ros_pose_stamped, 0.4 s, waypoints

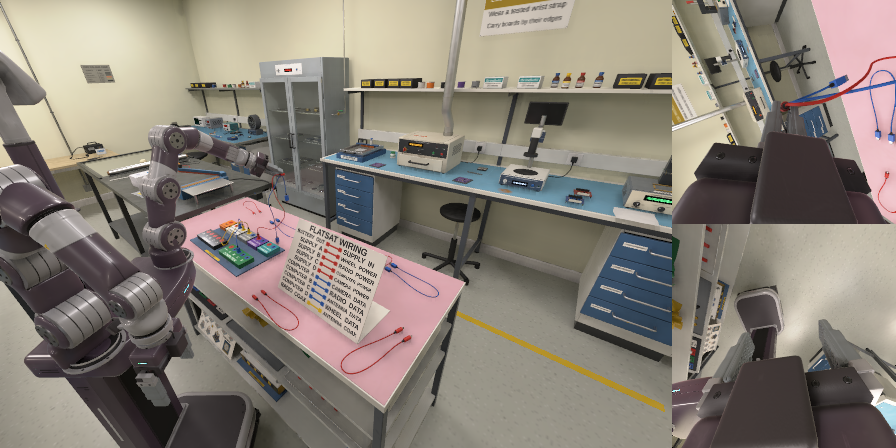R 309 -273 217, 0 0 -100, 0 -100 0, 94. L 392 596 382, 79 33 -51, -57 11 -81, 12. Base. Camera 676 -645 773, -2 88 -47, 100 1 -3
right_pose: {position: {x: 0.3092, y: -0.2729, z: 0.2169}, orientation: {x: 1.000, y: 0.000, z: 0.000, w: 0.000}}
right_gripper: {position: 0.0940}
left_pose: {position: {x: 0.3920, y: 0.5964, z: 0.3817}, orientation: {x: -0.634, y: 0.595, z: -0.203, w: 0.451}}
left_gripper: {position: 0.0115}
base: {forward: 0.0000, left: 0.0000, turn_left: 0.000}

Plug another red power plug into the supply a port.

right_pose: {position: {x: 0.3085, y: -0.2726, z: 0.2172}, orientation: {x: 1.000, y: 0.000, z: 0.000, w: 0.000}}
left_pose: {position: {x: 0.4620, y: 0.5971, z: 0.3717}, orientation: {x: -0.512, y: 0.691, z: -0.180, w: 0.478}}
left_gripper: {position: 0.0003}
base: {forward: 0.0002, left: -0.0001, turn_left: 0.000}
